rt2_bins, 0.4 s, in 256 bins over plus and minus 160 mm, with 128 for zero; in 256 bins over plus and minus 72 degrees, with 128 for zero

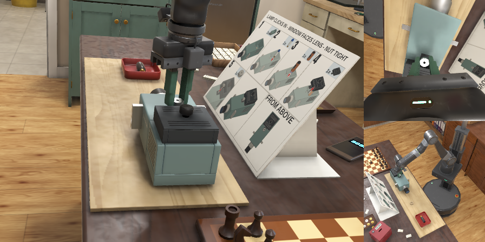R 476 -348 135, 0 2 -100, 99 -13 0, 22. Base. Camera -54 -907 443, 64 65 -42, 74 -66 12

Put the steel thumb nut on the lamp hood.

0 128 127 128 128 128 128 225 128 128 128
